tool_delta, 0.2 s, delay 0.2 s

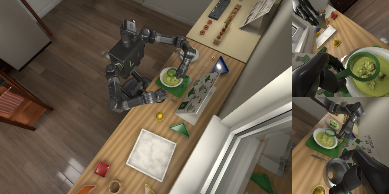R 9 1126 480, 0 100 0, 71 0 70, 85, tips 15 -4 125, 23 96 126, 6 97 126, -10 43 56, -22 42 51. L 183 1231 721, 0 100 0, 54 0 84, 19, tips 14 -29 124, 24 -62 125, 7 -63 125, -10 -43 56, -22 -41 51. Base. Camera 1387, -7 92 40, 100 8 0

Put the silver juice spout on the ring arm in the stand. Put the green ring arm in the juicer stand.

R500500500500500500485t501518502i499489501m500491500r500499500l500500500 L500501501500500500512t501505500i500492500m500493500r500501503l500501503 B500500500
